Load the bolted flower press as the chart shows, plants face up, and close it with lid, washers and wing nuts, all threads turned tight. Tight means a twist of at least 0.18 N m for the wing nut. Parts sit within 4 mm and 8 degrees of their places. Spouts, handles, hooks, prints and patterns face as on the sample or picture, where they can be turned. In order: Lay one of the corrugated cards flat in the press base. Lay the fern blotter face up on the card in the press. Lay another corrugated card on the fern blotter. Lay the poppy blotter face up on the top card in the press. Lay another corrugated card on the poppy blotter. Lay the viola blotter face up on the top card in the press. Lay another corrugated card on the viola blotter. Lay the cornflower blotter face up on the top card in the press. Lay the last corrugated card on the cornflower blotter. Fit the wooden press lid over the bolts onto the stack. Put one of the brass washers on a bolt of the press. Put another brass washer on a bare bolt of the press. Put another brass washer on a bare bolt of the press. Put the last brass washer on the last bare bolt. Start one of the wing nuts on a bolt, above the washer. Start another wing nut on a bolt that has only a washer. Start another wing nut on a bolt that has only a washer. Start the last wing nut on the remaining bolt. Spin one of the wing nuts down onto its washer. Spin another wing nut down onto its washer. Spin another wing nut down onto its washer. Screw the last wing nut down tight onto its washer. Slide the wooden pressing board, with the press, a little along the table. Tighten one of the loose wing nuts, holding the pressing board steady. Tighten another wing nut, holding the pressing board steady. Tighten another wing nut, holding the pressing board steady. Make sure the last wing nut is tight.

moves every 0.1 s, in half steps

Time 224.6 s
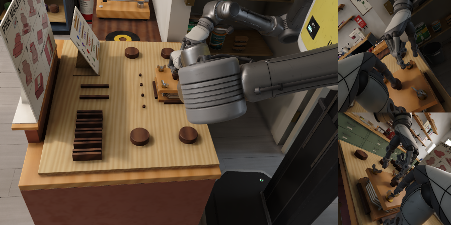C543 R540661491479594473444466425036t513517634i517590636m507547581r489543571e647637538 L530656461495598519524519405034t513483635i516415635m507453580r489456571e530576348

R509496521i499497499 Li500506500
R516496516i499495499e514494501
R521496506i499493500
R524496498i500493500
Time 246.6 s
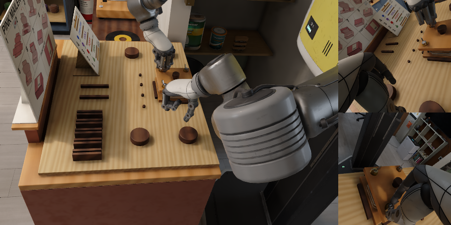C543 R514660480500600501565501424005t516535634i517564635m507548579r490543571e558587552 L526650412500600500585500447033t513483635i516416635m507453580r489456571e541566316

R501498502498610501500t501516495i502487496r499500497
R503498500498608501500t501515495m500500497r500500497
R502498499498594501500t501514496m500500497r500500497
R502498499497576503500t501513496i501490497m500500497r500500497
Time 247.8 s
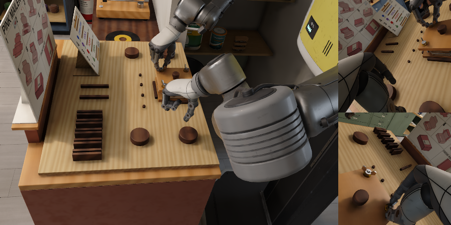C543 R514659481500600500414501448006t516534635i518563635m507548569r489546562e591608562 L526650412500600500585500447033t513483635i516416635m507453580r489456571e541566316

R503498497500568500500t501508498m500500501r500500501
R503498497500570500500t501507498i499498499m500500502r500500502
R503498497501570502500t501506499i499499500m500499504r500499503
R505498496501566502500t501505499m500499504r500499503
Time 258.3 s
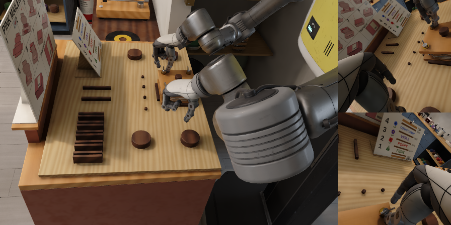C543 R515659481501600499417501556014t514527636i517565635m507547580r489544571e591639529 L526650412500600500585500447033t513483635i516416635m507453580r489456571e541566316

Rt502511498
Rt502513498
Rt502514498e514522467
Rt503515497e529542434
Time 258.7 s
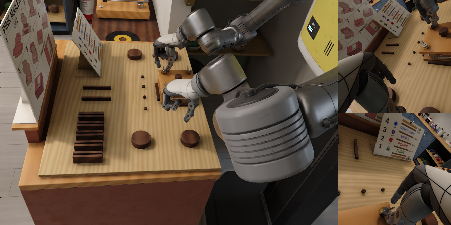C543 R515659481501600499417501556011t515529636i517565635m507547580r489544571e592641527 L526650412500600500585500447033t513483635i516416635m507453580r489456571e541566316

Rt503516497e534548419
Rt503517496e535544414
R496504498t503516496e533538408
Rt503514496e531532406
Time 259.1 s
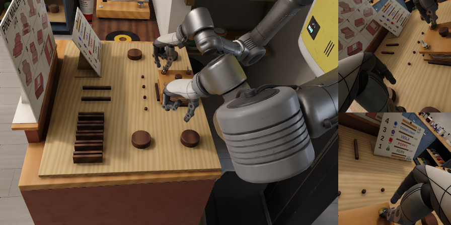C543 R515658481501600499417502556006t516534635i517565635m507547580r489544571e600650509 L526650412500600500585500447033t513483635i516416635m507453580r489456571e541566316

Re530524408
R497506500e519514438
Rt503514496e508506475
hold
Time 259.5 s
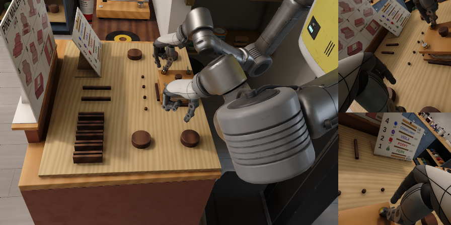C543 R515658481501600499417501556005t516535634i517565635m507547580r489544571e604653496 L526650412500600500585500447033t513483635i516416635m507453580r489456571e541566316

hold
R497504500501488502500t502512496i500502500e501496530
R497500500501472502500t502510496i500503500
R497496500500456503500t502509497
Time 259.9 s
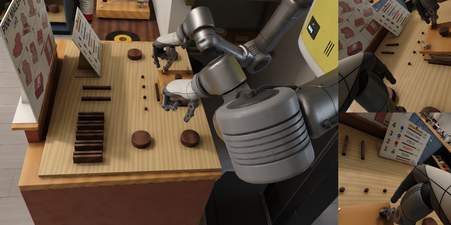C543 R515658480501600500410501543006t516535634i517567635m507547580r489544571e604652501 L526650412500600500585500447033t513483635i516416635m507453580r489456571e541566316

R498490501500444503500t502509497
R501486502500440503500t502508497e507480577
R503486500500438503500t501507498
R503486500498436501500t501505498
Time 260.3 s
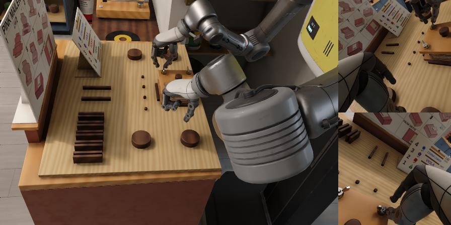C543 R515656480500600500400500500002t517540632i517568635m507547580r489544571e606649516 L526650412500600500585500447033t513483635i516416635m507453580r489456571e541566316

R503488500498436501500t500502499
R502488499498436501500t500498501
R503488497500438500500t499493502
R503486497498436501500t499492502
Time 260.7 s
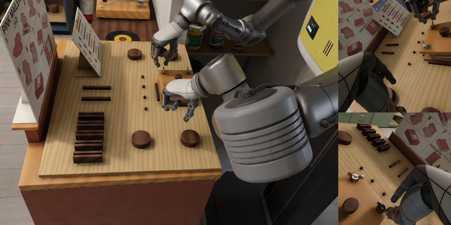C543 R515654480500600501411500455004t516537633i517568635m507547580r489544571e604641532 L526650412500600500585500447033t513483635i516416635m507453580r489456571e541566316

R503486497497436500500e473440580
R503488500497436500500e468436574
R503490500498438501500t500499501
R503490497498438501500
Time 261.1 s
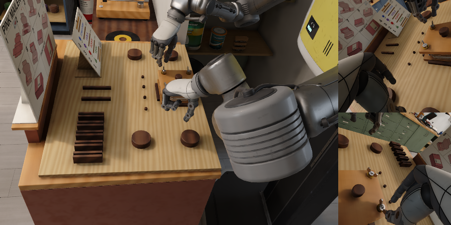C543 R515653479500600500441500419009t516533634i517568635m507547580r489544571e598629547 L526650412500600500585500447033t513483635i516416635m507453580r489456571e541566316

R503490497499436498500
R503490497499436498500
R503492497499438498500e448462512
R502492499498438501500e446470501
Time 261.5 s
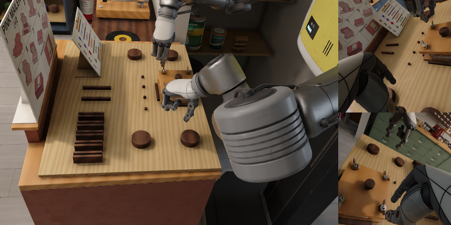C543 R516651479500600500484500401009t516533635i517568635m507547580r489544571e588619552 L526650412500600500585500447033t513483635i516416635m507453580r489456571e541566316

R502492499498436501500e442470493
R503494497499436498500e440472487
R502494496500436497500
R502496496500436500500
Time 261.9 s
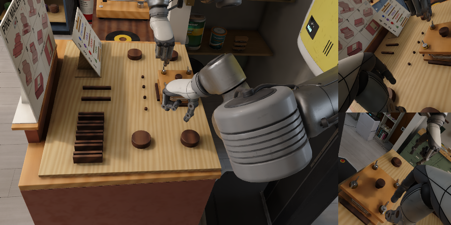C543 R516650479500600499531499405009t516533635i517568635m507547580r489544571e577613550 L526650412500600500585500447033t513483635i516416635m507453580r489456571e541566316

R502496496500438500500
R505498496500438500500
R503498497500438500500e440470475
R502498496502438499500e435446484
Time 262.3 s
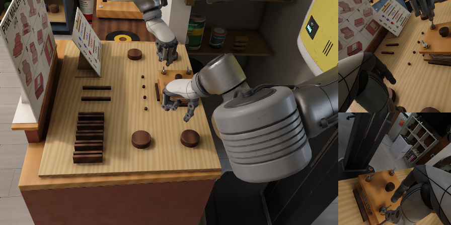C543 R516651478500600499567499426009t516533635i517568635m507547580r489544571e566608546 L526650412500600500585500447033t513483635i516416635m507453580r489456571e541566316

R502498496502438499500e430428488
R503500497500438500500e434426487
R503506497500444500500e442434480
R504522499500460500500e459460479
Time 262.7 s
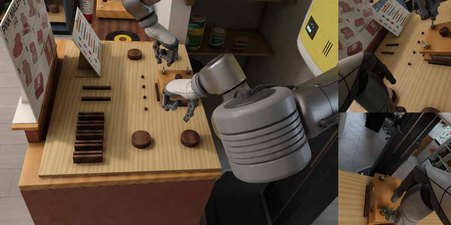C543 R516652478501600500594499466009t516533635i517568635m507547580r489544571e553593543 L526650412500600500585500447033t513483635i516416635m507453580r489456571e541566316

R504538499500478500500e481496480
R503542500500492500500e493516482
R500534500
R502518499
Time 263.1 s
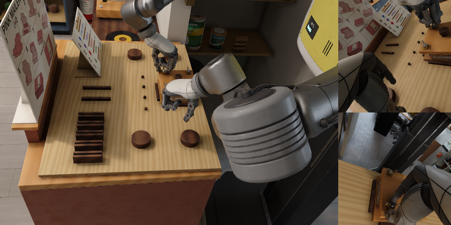C543 R516660478501600499596498472009t516533635i517568635m507547580r489544571e551594540 L526650412500600500585500447033t513483635i516416635m507453580r489456571e541566316

hold
Ri499501500
hold
R503500500500504500500t501503500i500499500
R506498498501526502500t500503499
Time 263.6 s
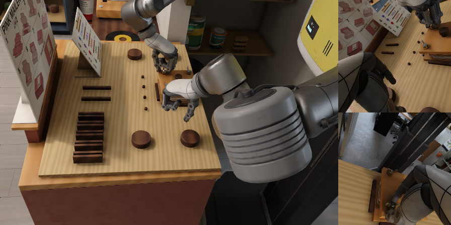C543 R516660478501600500596499472008t516533635i517568635m507547580r489544571e551594540 L526650412500600500585500447033t513483635i516416635m507453580r489456571e541566316

R510496497503552503500t501512497i501491498m500500498r500500499
R510494497500564503500t502522493i502483494m500500496r500500497
R507496499498566501500t503526491i503481492
R507496502500566500500t503524492i503485494m500500497r500500497
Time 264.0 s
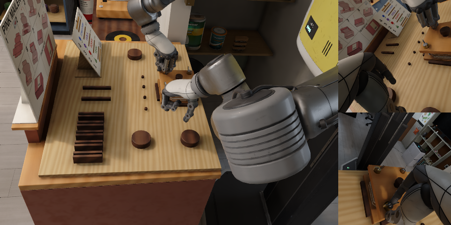C543 R516660476499600500576500435007t515531635i517561634m507547577r489544569e558595548 L525650412500600500585500447033t513483635i516416635m507453580r489456571e541566316

R508496504502566499500t502521493i502490496m500500497r500500497
R508496506500544497500t503522494i501492497m500500497r500500497
Rt501514496i500493498m500500497r500500497
R506500501499506498500t501516496i501488496m500500497r500501497
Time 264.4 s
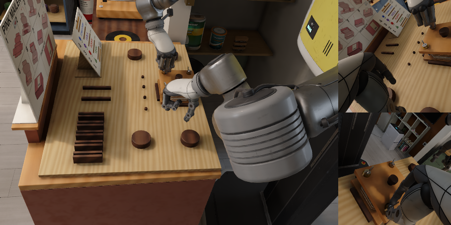C543 R517660477500600501554501416002t516536634i518561634m507547574r489544565e564595553 L526650412500600500585500447033t513483635i516416635m507453580r489456571e541566316

Rt501514495i502487495m500500497r500501497
R504500499500502500500t501513496i502490496m500500497r500501497
Rt500511497i501493498m500500497r500501498
R503498500500500500500t500510497i501494498m500501498
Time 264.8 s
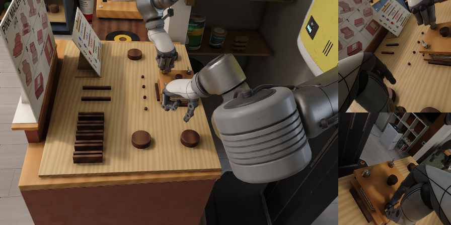C543 R517660477500600500552500415002t516536634i518561634m507547569r489545561e565595553 L526650412500600500585500447033t513483635i516416635m507453580r489456571e541566316

Rt500510497m500501498r500501499
Rt499510497r500501499
Rt499509497
Rt499509497i501493497
Rt499509498i501493498
R502498499500492500500t499504499i500497499
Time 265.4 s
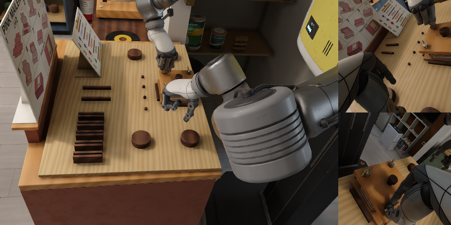C543 R517660477500600500553500415003t516536634i518562634m507548567r489547560e565595553 L526650412500600500585500447033t513483635i516416635m507453580r489456571e541566316

R502496499500482500500t500501500i500500501
R503488497500470500500t500499500i500501500
R503476497500462500500
R503474500500464500500t500499500i500501500
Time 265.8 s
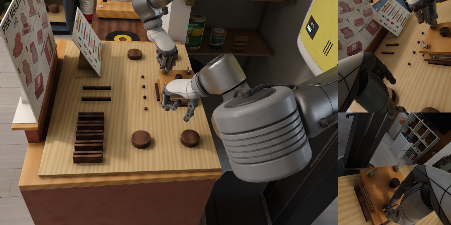C543 R517657477500600500569500428004t516535634i518562634m507548567r489547560e560594550 L526650412500600500585500447033t513483635i516416635m507453580r489456571e541566316

R503480500500470500500t499497500i499503500m500500502r500498504
R504502499500480500500i499504501m500499507r500497507
R502528499i499504501m500499505r500497507
R502530499i499503501m499499508r500499506
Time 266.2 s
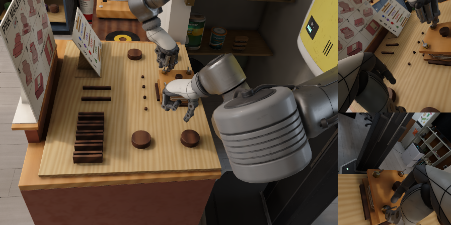C543 R517658477500600499579500439009t516533634i517567635m507547573r489543566e558595548 L526650412500600500585500447033t513483635i516416635m507453580r489456571e541566316

Rr500500504
Rm500500506r500500503
Rm500500502
Rm500500502r500500501
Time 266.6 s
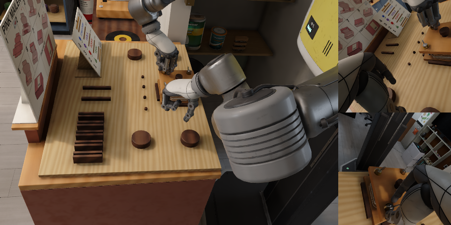C543 R517660477500600500579500439009t516532634i516568636m507547579r489543571e558596547 L526650412500600500585500447033t513483635i516416635m507453580r489456571e541566316

hold
R502498499500508500500t500502500i500497500
R502498499502532499500i500497499
R503498500503554500500t501510497i502490497m500500498r500500498
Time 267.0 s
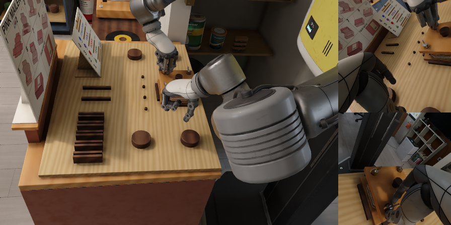C543 R517660477500600501568500427007t516534634i517565635m507547580r489543571e560596549 L526650412500600500585500447033t513483635i516416635m507453580r489456571e541566316

R501498502501564502500t502519494i503482494m500500496r500500497
R502498499498566501500t502523492i503480492r500500497
R502498499498566501500t502521493m500500497r500500497
R502498499498566501500t502521493i503484494m500500497r500500497e545496533
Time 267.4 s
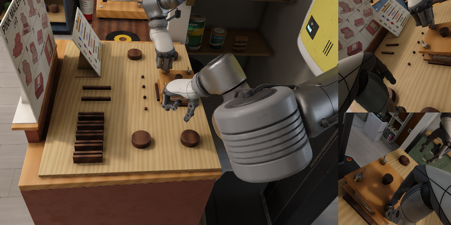C543 R517660477500600501528501404004t516533635i518559633m507547575r489543567e569597556 L526650412500600500585500447033t513483635i516416635m507453580r489456571e541566316

R501498502500566500500t502521493i502486495m500500497r500500497
R503500500500486500500t503523493m500500497r500501497e488506489
Rt503524493m500500497r500501497
Rt502523493m500500497r500501497
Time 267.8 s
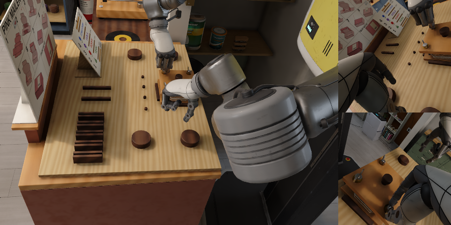C543 R517660476500600501531501405004t516533635i519559634m507547571r489544563e570596557 L525650412500600500585500447033t513483635i516416635m507453580r489456571e541566316

Rt502523493m500500497r500501497
R501498502500506500500t503523493i502487495m500501497
R501498502500512500500t501515496i501491497m500501499
R501496502497532500500t500503499i500498499m500500501r500500501
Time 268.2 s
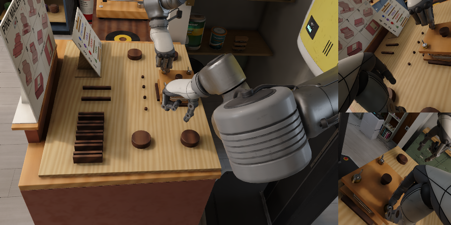C543 R517659476500600501526501403005t516533635i520559634m507548569r489545561e570596557 L526650412500600500585500447033t513483635i516416635m507453580r489456571e541566316

R503492500497556500500t500499500i499500500m500499502
R504478502500576500500i499501500r500499501
R510466500501592502500t500501500
R524464488500602500500t500502499i495502499e577540517
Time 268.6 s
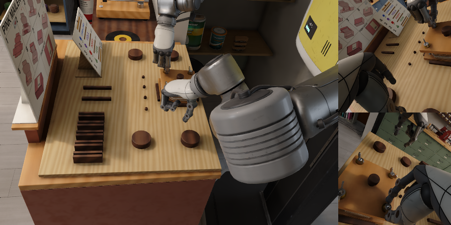C543 R517657477500600502477502403005t516533635i531562635m507547570r489544562e580597563 L525651412501600500585499447033t513483635i516416635m507453580r489456571e541566316

R544464469498608501500t499497499i489502498e582582492
R572484443500608500500i485497497e583632452
R595508426499604498500i495502500
R487498506501484502500t500503499i496509503e485480507 L503498495
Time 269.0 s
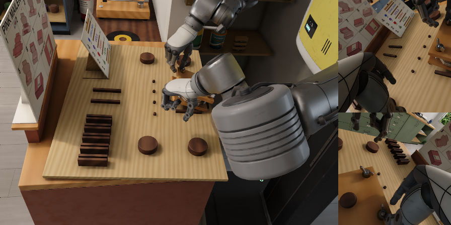C543 R529653468501600501425502434011t515527634i518561633m507547571r489544562e595618556 L526650412500600500585500447033t513483635i516416635m507453580r489456571e541566316

Ri500503501e452406548
Rt500502500i500504501m500500502r500500503
Ri500505501m500501504r500499506
Rt500503500i499505501m500500504r500499506
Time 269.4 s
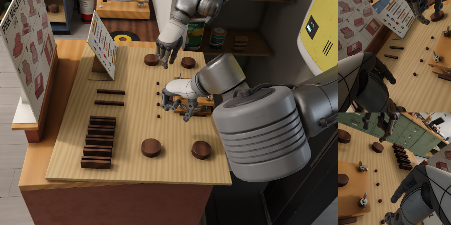C543 R519651474499600502443501418012t515529634i517567634m507547573r489543566e589606562 L526650412500600500585499447033t513483635i516416635m507453580r489456571e541566316

R504496499500504503500t500499500i499506501r500500505 L502498496t500501499i500498500
R499500508500514500500t499495500i499508501m500500502r500500503 L487508485500508500500t500504499i500495500
R494506524500526500500t499492500i500510501m500500502r500500502 L467520473500516500500t499508500i500492500
R486510540500540500500t499490500i500511500m500500502r500500502 L449532457500524500500t499510500i500490500
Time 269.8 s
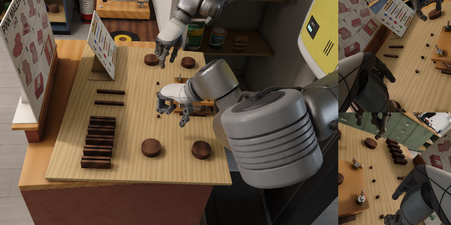C543 R519651477499600502435501424020t514525634i517575635m507547576r489543570e591607562 L522652409500600499581499442039t512487634i516411635m507453580r489456571e542565314

R481512552498552501500t499490500i500511500m500500502r500500501 L438540445500532500500t499510500i500490500
R482512557498558501500t498489500i499511500m500500504 L442548446503530500500i500494500e516494476
R483514558501558502500t498489500i499511500 L453552456503524500500e508510491
R482514559501558502500t498489500i500511500 L474546475501514502500
